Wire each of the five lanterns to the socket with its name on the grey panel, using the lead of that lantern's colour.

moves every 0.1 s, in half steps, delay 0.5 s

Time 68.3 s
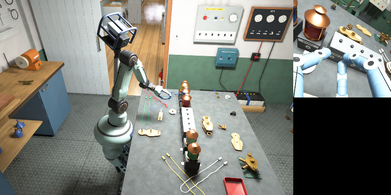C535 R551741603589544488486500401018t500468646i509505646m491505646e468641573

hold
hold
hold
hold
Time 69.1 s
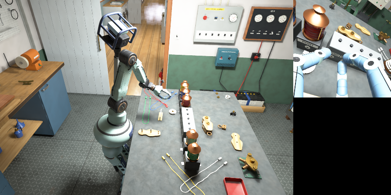C535 R550741603589544486484500401018t500468646i509505646m491505646e467641575

hold
hold
hold
hold
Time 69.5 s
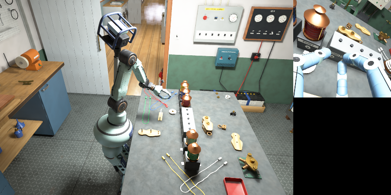C535 R550741604589544486484500401018t500468646i509505646m491505646e467641575

hold
B499501498
B497502496
B495502495
B495502495
B500499501
B497495503
B487489502
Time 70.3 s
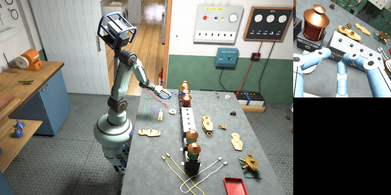C535 R550741603589544485484500401018t500468646i509505646m491505646e467641576

B480485500
B481486500
hold
hold
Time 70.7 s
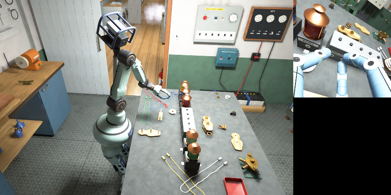C535 R549741604589544485483500401018t500468646i509505646m491505646e466641576

hold
hold
hold
hold
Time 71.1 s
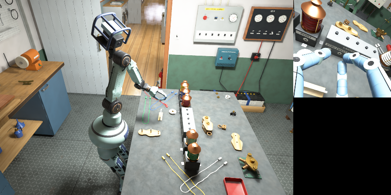C535 R540740598589544485483500401018t500468646i509505646m491505646e459641571

hold
hold
R501514515499504503500
R501528533500508504500
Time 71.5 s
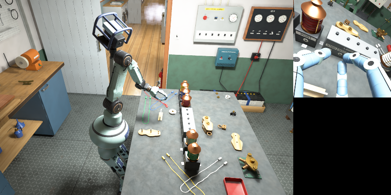C535 R542741599589544485483500401018t500468646i509505646m491505646e459641571

R503548561500516509500
R506562580501526515500
R507570590501534520500
R507574595503538523500
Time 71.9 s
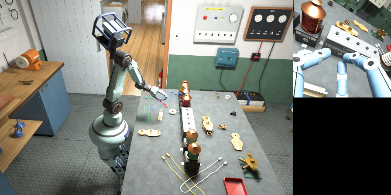C535 R542741599588544484483500401018t500468646i509505646m491505646e458641571

R507576595507540523500
R507576595509542522500
R508572597511540522500
R508570597512538521500
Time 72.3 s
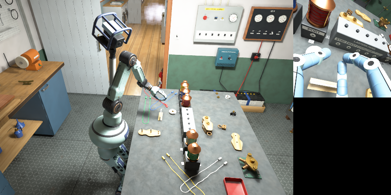C535 R542752612581551471468498405018t500468646i509505646m491505646e466647586

R508564592511532517500
R509554585511526513500
R507536564508518507500
R504520540506508504500
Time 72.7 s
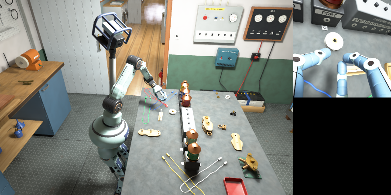C535 R543769632559565451441493420018t500468646i509505646m491505646e477664608

R503510519
R503502505502500499500
hold
hold
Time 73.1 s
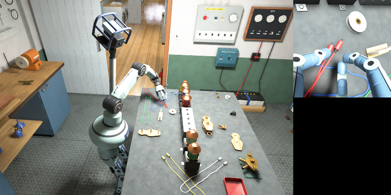C535 R544782652538574445425490435018t500468646i509505646m491505646e484686623

hold
hold
R509508487500496500500
R519518475500492500500
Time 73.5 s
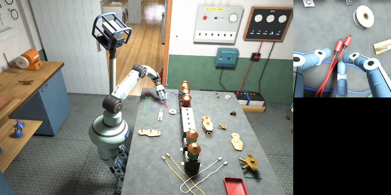C535 R545784655536576445423491437018t500468646i509505646m491505646e485692626

R524526468500490500500
R524530468500492500500
R516526479
R505520493500498500500
R502518499
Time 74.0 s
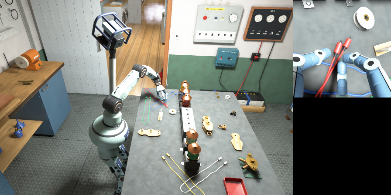C535 R546785654537576446425491435018t500468646i509505646m491505646e486692625

R501518502
R504516503
R504516504m499500501
R503518501
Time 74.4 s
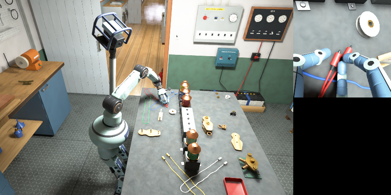C535 R550791648539576448428491432018t500468646i509505646m491505646e489692623

R499518498i499503501m496499502
R498518496i499502501m493498503
Rm492499503
Ri498503500
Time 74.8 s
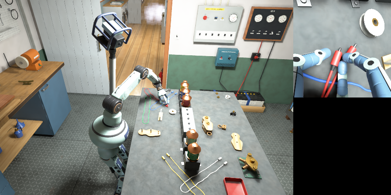C535 R551794649540576448428491431017t500468646i509504646m494505645e489694624

Ri498504500
Rt500503501i495498500m500498502
Ri495498500
Rt500504501i495498500m500497502
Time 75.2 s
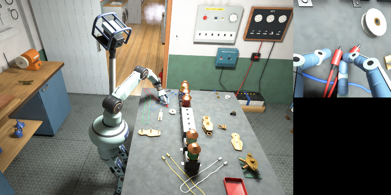C535 R551795649541575448428492431015t500469646i509504647m496505645e489695624

Rt500505500i492497499m502497501
Rt500505500i491497498m503496500
Rt500506500
hold
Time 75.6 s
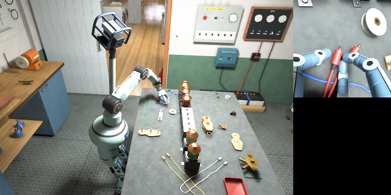C535 R551795649541575449428492431014t500469646i509504647m496505645e489695624

Rt500505500
Rt500506500
Rt500505498i486496493m506495496
Rt500514494i474489484m518488487
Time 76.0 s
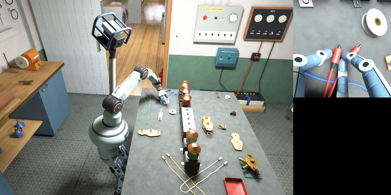C535 R551795649541575449428493431011t500472647i509502650m497503647e489695624

Rt500523489i465484472m527483476
Rt500524488i463483468m530482472
Rt500523489m529482473
Ri463484469
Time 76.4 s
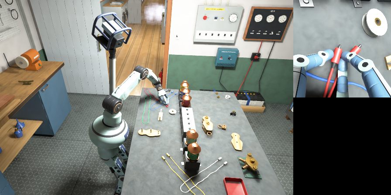C535 R551795650541575449428493431009t500474647i509501650m497503648e489695624

hold
hold
hold
R500502496
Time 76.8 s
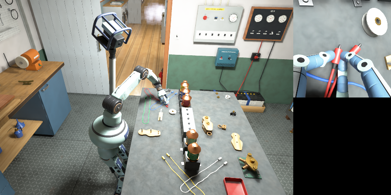C535 R551795649541575449428492431006t500477645i508499649m499502646e489695624

R500486496
R502458495498498501500
R501430493495498498500t500517493i469488477m523486481
R500400487489496492500t500515494i470489479m521487483
R500380482485492487500
R501372475482490487500t500517493i469488478m523486481
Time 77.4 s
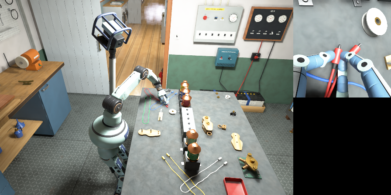C535 R551795649540576448428491431006t500477645i508499649m499501646e489695624

R502372468482488487500t500520491i466486474m526485478
R503376456481488485500t500522490i464485471m528483475
R502380441483488484500t500523489i463484469m529483473
R503392425484486486500
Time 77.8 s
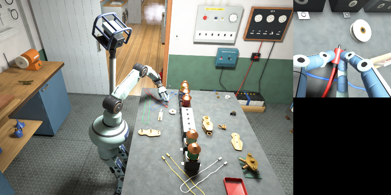C535 R551781647543572446429490430006t500477645i508499649m499502647e487686621

R505402411487486487500
R505414397490486489500
R503426389492486493500
R504440382496484496500t500520490i465486472m527484476
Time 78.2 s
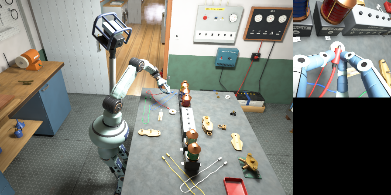C535 R552756641554562443434489426006t500477646i508499649m499501647e480670613

R503458376499484498500t500515493i470489479m522487482
R505482370501486502500
R506506368503486505500t500517493i469488478m523486481
R505532375504484509500
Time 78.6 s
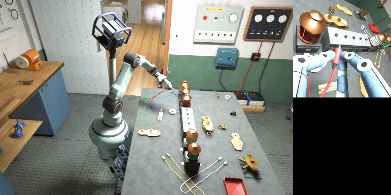C535 R553730620567549444442488419005t500477646i508499649m499502647e472653595

R506554381506486513500t500519491i467486474m526484478
R506570390507486514500t500522489i464485470m528483474
R508584398508486516500i463484469m529482473
R506598412510488520500t500522489
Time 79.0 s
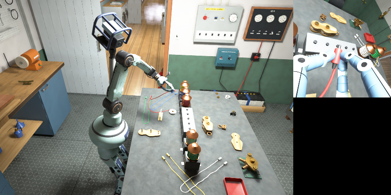C535 R554721593575547453452488413006t500477646i508499649m499502647e460641572

R504608431510490520500
R504614454508490521500
R506624468508490521500
R512624479505492515500
